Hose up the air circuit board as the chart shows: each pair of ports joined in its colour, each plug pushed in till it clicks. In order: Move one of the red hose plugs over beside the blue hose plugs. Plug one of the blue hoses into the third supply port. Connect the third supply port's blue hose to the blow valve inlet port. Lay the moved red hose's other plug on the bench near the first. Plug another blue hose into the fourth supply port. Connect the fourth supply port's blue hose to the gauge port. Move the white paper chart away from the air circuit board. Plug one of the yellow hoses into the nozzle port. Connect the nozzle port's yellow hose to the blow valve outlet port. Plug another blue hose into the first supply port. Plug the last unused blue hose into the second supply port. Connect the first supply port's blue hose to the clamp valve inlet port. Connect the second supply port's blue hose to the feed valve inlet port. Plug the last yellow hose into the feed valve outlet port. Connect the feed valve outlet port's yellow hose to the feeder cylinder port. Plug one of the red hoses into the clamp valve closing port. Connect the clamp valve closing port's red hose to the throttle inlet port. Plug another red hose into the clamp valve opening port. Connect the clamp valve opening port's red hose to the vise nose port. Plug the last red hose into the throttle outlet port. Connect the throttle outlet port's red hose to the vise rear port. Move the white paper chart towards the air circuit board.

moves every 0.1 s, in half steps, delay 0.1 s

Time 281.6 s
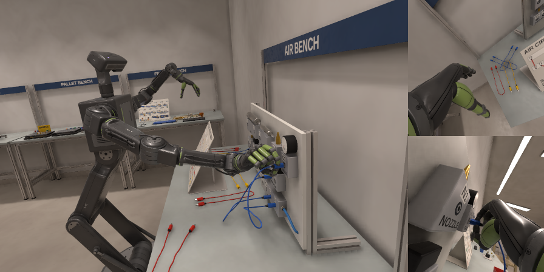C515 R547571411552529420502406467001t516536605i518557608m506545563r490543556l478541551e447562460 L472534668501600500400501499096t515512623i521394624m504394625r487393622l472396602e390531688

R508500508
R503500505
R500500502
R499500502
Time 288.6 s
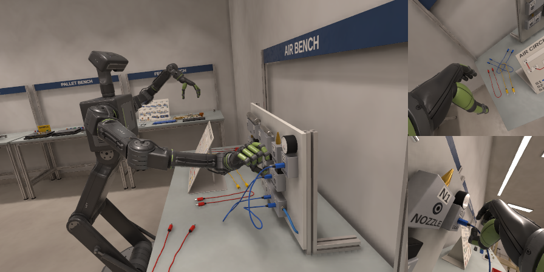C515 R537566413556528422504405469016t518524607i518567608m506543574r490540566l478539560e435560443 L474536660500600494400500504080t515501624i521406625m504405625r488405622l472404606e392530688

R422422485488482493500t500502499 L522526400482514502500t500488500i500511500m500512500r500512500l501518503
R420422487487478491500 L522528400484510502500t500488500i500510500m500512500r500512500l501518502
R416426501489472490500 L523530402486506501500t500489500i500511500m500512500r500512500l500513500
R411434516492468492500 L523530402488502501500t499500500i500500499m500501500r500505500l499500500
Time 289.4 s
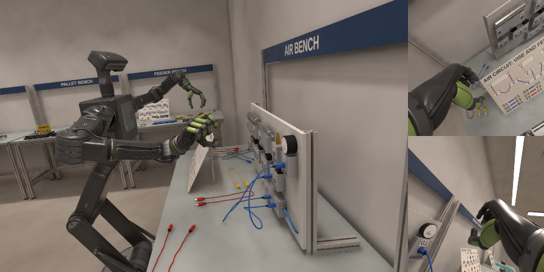C515 R502542422584516448506402479015t518526606i517568608m506543574r490540566l478539560e394539420 L485548616496598480401498511042t515482624i521425625m504425625r488425622l472423609e414528681

R417480572508472508500 L524520399506492499500t501484497i500506499m500503499
R418478568507474511500 L524520397508492498500t500499500i500500501m500501500
R424472558505478511500e418454508 L522516398512492499500t501490498i500506499m500504499
R435470543505482511500 L524512397514492499500t500507501i500498500m500499500e590472416
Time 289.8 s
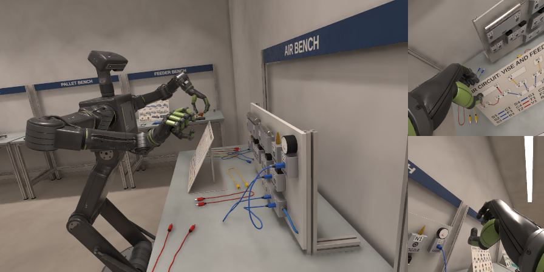C515 R485538437590525465517404476015t518526606i517568608m506543574r490540566l478539560e376527421 L491553594497599486400497505033t515475624i521428625m504427625r488425622l472424609e434525668

R451472527502486510500 L524514399514490499500t500505501e583472405
R467476515502488508500 L523516402514490499500i500496501m500498501e574476401
R482484509501492504500 L520520415514494499500
L515520436512496497500
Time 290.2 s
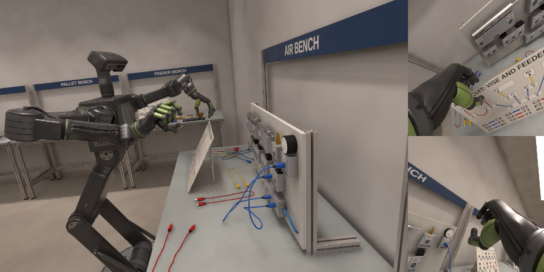C515 R478534441591531473524406476015t518526606i517568608m506543574r490540566l478539560e365521423 L496556573498600497400498498039t515480624i521426625m504426625r488425622l472424609e450520648

L509522461506496499500
L504518483502498500500
L499510496
R497496503 L496504501
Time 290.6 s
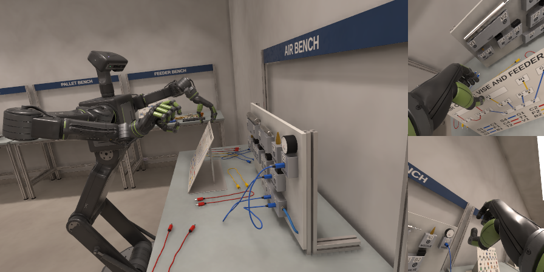C515 R478534441591531474525406476015t518526606i517568608m506543574r490540566l478539560e364521424 L498561567498600500400498497039t515480625i521426626m504426625r488425622l472424609e453521641

L496502501
hold
hold
hold
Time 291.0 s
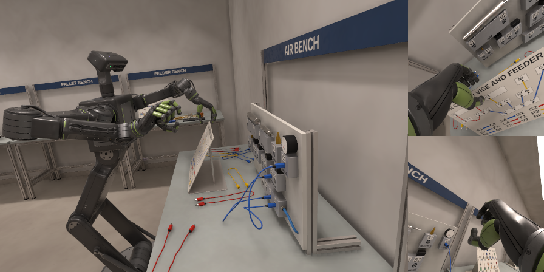C515 R478534441591531474524406476015t518526606i517568608m506543574r490540566l478539560e364521424 L498561567498600500400498497039t515480625i521426626m504426625r488425622l472424609e454521641

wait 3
L497498505
R497496505 L498498507
hold
R499496504
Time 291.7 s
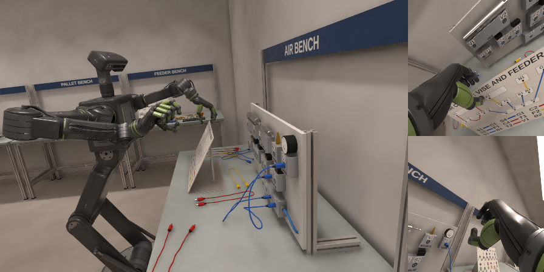C515 R478534441592530474524406476015t518526606i517568608m506543574r490540566l478539560e364521424 L498561568498600500400498497039t515480625i521426626m504426625r488425622l472424609e453521642

hold
hold
L499516502
L499534502
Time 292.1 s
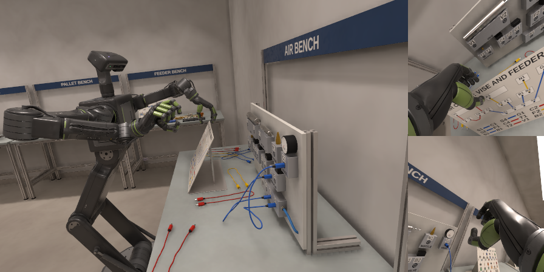C515 R478534441591530474524406476015t518526606i517568608m506543574r490540566l478539560e365521423 L498561567498600500400498497039t515480625i521426626m504426625r488425622l472424609e453522642

L501544504
L500542502
L499534502
L494528501
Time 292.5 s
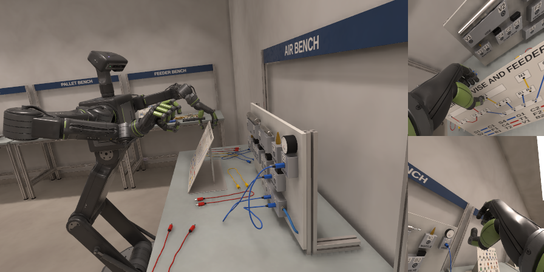C515 R478534441591531474524406476015t518526606i517568608m506543574r490540566l478539560e365521423 L498571568498600500400498497039t515480625i521426626m504426625r488425622l472424609e454527642

L494524501e501506498
L494522501
L495512503
hold
